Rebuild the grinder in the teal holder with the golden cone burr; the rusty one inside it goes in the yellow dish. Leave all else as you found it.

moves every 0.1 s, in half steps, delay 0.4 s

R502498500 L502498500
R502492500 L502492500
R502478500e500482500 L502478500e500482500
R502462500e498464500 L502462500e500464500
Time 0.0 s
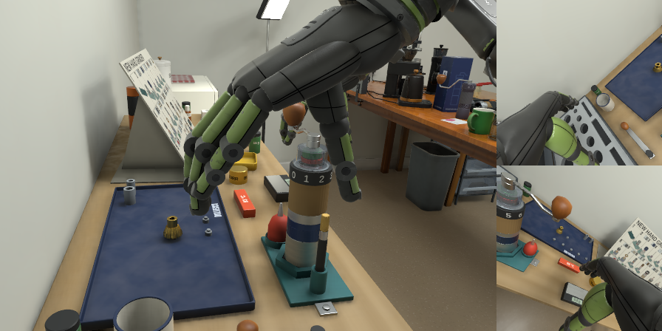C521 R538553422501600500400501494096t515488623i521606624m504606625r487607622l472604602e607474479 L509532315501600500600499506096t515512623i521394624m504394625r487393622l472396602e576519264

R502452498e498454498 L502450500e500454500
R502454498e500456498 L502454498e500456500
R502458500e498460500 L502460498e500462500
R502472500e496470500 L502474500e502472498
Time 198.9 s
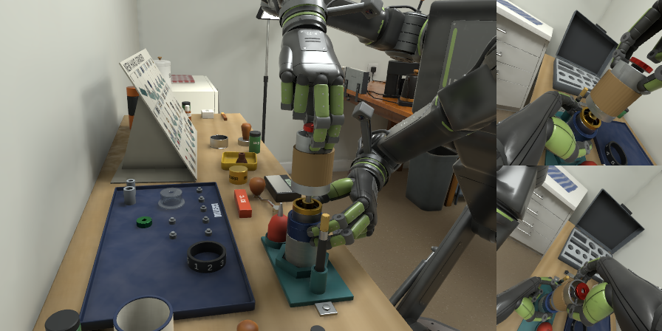C521 R526537369500600500508500400041t515519624i524575625m506576625r490543556l478541551e522487469 L526569370411537474471500596047t515484624i524422625m506421625r490457556l478458550e584510353

R504508500
R504508500
R502508500
R502508500
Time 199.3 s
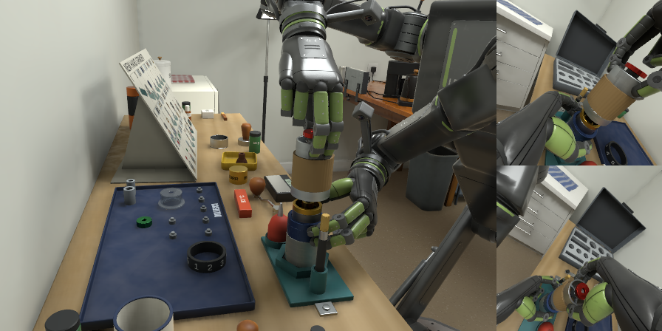C521 R526539370500600500508500400041t516519624i524575625m506576625r490543556l478541551e522488469 L526569370411537474471500596047t515484624i524422625m506421625r490457556l478458550e584510353

R502508502
R502508502
R502506500
R504508500
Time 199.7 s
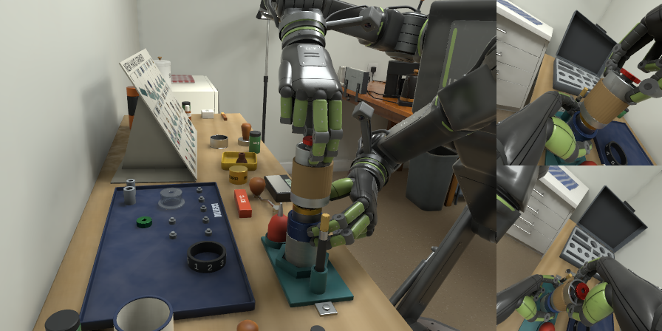C521 R526541369500600500508500400041t516519624i524575625m506576625r490543556l478541551e522489469 L526569370411537474471500596047t515484624i524422625m506421625r490457556l478458550e584510353

R504508500
R502508500
R502506500
R502508500 Lt503469492
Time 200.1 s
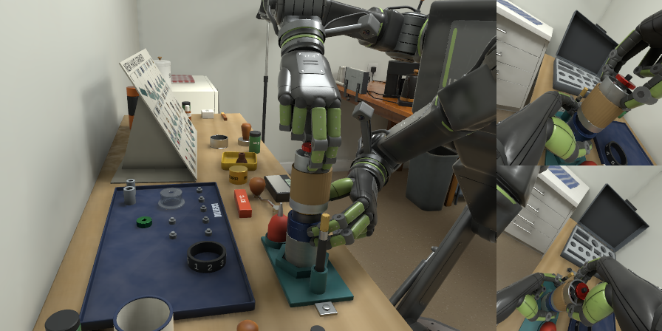C521 R526544370500600500508500400041t516519624i524575625m506576625r490543556l478541551e522490469 L526569370411537474471500596047t515484624i524422625m506421625r490457556l478458550e584510353

R504506500
R504502500
R502496500
hold
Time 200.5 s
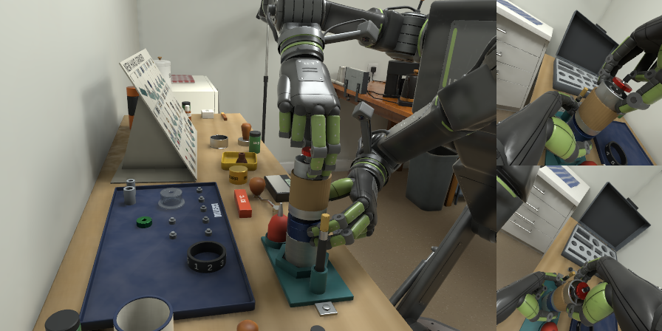C521 R526546370500600500508500400041t516519624i524575625m506576625r490543556l478541551e521492469 L526569370411537474471500596047t515484624i524422625m506421625r490457556l478458550e584510353

R504498500
hold
hold
hold
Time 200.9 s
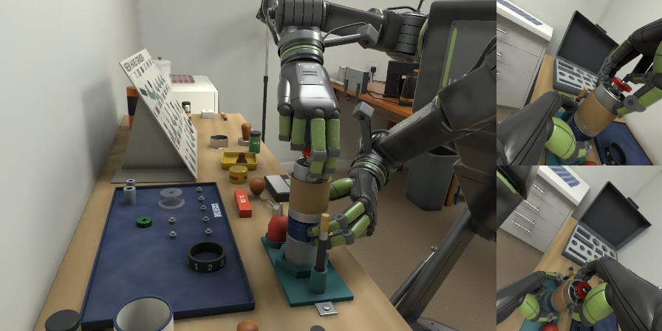C521 R526547370500600500508500400041t516519624i524575625m506576625r490543556l478541551e521492469 L526569370411537474471500596047t515484624i524422625m506421625r490457556l478458550e584510353

R502498500500532500500
R502500502500564500500t501524494i498489498m500488497
R504500502500576500500t501523495
R504500500500580500500t502522495m500488497e508490475
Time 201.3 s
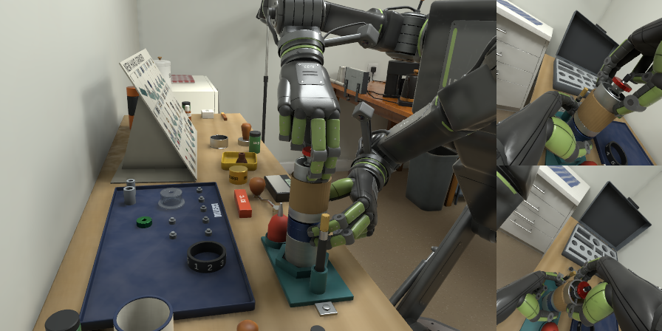C521 R526547369500600500508500400041t516519624i524575625m506576625r490543556l478541551e521492469 L527569370411537474471500596047t515484624i524422625m506421625r490457556l478458550e584510353

R502500500498584500500t502521495i498489498e504514463
R500500500498592500500m500488497
R502500500500602498500i499490498
R502500500500606500500e538486414
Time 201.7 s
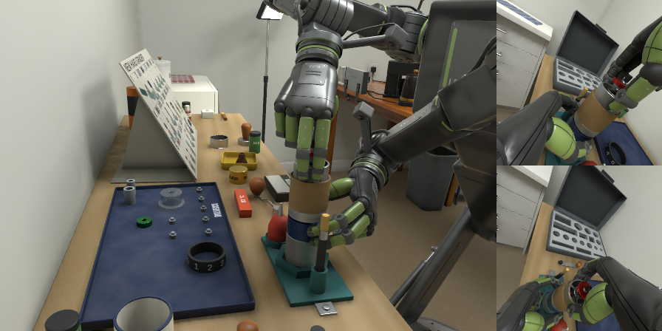C521 R527547370500600501458501409042t515519624i524575625m506576625r490543556l478541551e524484466 L527569370411537474471500596047t515484624i524422625m506421625r490457556l478458550e583510353

R502500500500606500500
R502500500500608500500t502520495e548504411
R502498502500608500500e546528413
R502498502500606500500e539562422
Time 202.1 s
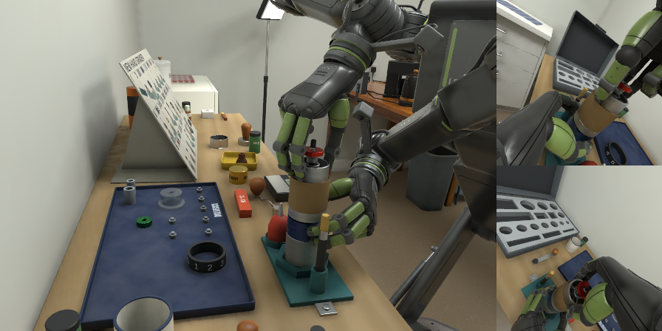C521 R526547369500600500405500469042t515519624i524575625m507576625r490543556l478541551e529483452 L526569370411537474471500596047t515484624i524422625m506421625r490457556l478458550e583510353

R502500504500604500500
R502500504500574500500
R504500504500532500500
hold
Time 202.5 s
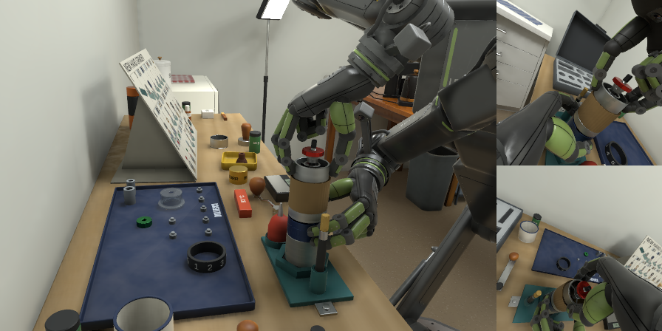C521 R526547369501600500407501538042t515519624i524575625m507576625r490543556l478541551e538489435 L527569370411537474471500596047t515484624i524422625m506421625r490457556l478458550e583510353

hold
R500496502500496500500t501519497i498491499m500490498
R500496500500492500500t500508499i499496500m500495499
R500496500500478500500t500499500i500501500m500501500
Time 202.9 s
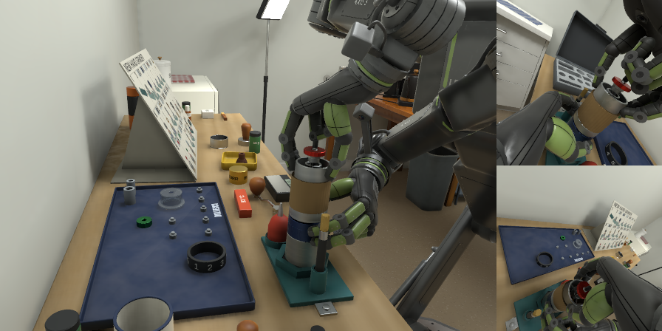C521 R526547369500600500426500567042t516519624i524575625m507576625r490543556l478541551e542494428 L527569370411537474471500596047t515484624i524422625m506422625r490457556l478458550e583510353

R500496502500460500500t500498500i500502500m500502500
R500496502500434500500t499496500i500504500m500504500
R500496502500410500500t499494500i500505500m500505500r500499502l500499502 Lt501468491
R502496502500398500500t499496500m500503500r500498506l501498505e449480579
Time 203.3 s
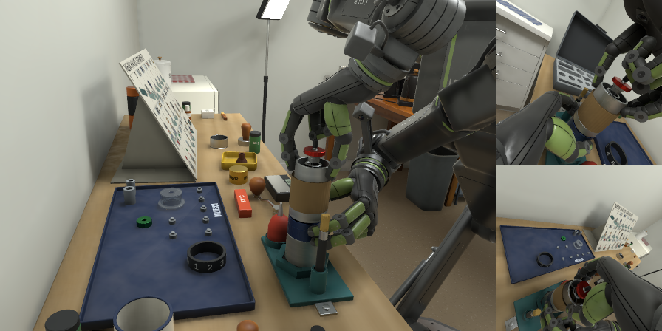C521 R526547369500600500421500561044t517518624i524576626m507577626r490543556l478541551e541493429 L527569370411537473471500596047t515484624i524422625m506422625r490457556l478458550e583510353

R502496502500396500500t499498500i500502500r500499505l500499504
R502498502500396500500r500499503e456496585
R502500502500396500500r500500502l500500502
R502498502500396500500r499500503
